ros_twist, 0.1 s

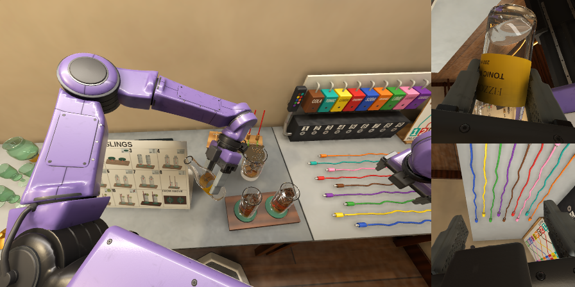R 488 -377 1115, 33 -38 -86, 76 65 0, 94. L 325 119 1073, -68 19 -71, -54 -78 31, 52. Base. Head 20 51. Camera 122 26 1537, 59 21 -78, 34 -94 0

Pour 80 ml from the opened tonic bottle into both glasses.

right_twist: {linear: {x: 0.000, y: 0.000, z: 0.000}, angular: {x: 0.00, y: 0.00, z: 0.00}}
right_gripper: {position: 0.094}
left_twist: {linear: {x: -0.131, y: 0.166, z: -0.039}, angular: {x: 0.33, y: -0.03, z: -0.65}}
left_gripper: {position: 0.043}
cmd_vel: {linear: {x: 0.000, y: 0.000}, angular: {z: 0.00}}
head: {pan: 0.00, tilt: 0.00}
